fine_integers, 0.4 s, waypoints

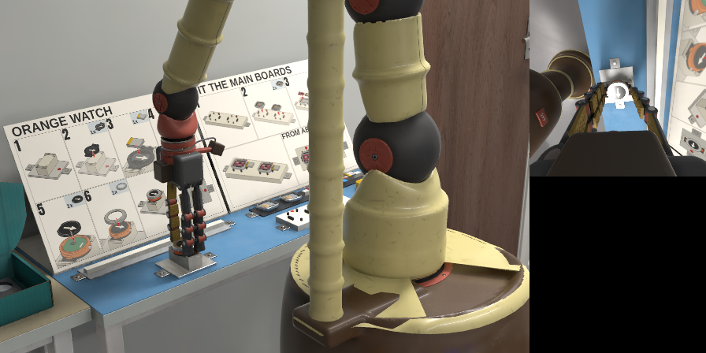R 471 118 60, 0 0 -100, 100 -1 0, 54. Camera -753 829 721, 75 -56 -36, -60 -80 -2
47136,11793,6025,22346,22080,41,5449

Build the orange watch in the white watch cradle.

47117,11806,6066,20265,23980,64,3853
